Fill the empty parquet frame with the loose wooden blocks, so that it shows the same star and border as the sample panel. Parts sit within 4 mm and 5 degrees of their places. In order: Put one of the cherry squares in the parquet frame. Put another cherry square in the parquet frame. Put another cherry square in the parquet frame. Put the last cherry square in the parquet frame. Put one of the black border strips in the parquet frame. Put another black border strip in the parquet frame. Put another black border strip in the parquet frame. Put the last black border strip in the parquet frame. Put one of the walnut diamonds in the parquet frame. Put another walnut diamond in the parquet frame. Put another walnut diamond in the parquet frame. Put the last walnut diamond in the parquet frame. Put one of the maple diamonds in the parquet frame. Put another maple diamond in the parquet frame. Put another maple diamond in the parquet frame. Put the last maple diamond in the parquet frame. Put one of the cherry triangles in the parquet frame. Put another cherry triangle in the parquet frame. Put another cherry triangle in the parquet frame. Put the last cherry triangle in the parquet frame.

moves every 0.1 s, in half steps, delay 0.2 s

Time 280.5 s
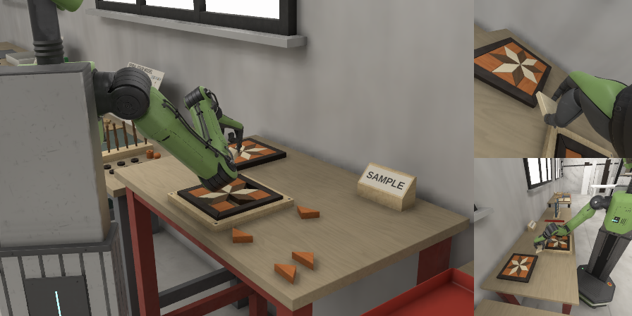C520 R486647678505600499582496557018t515524624i515570625m506545562r490542556e478637601

R478510499500492503500
hold
R497502500
R499500502499500502500
hold
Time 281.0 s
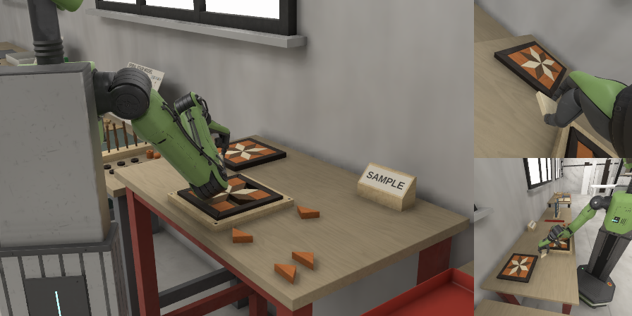C520 R478650677503600500576498565018t515524624i515570625m506545562r490542556e475640600

hold
B499500500
R500500500500500500500 B493500498
B481500496
B467500496
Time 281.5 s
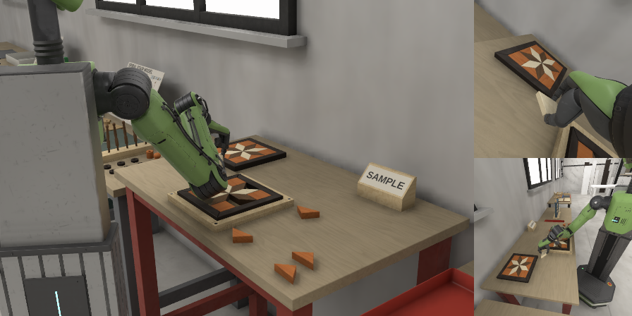C520 R478650677503600499576498565018t515524624i515570625m506545562r490542556e475640598

B455500499
B447499497
R498498496 B441499494
B438499491
Rt502515496r499501499 B439499489
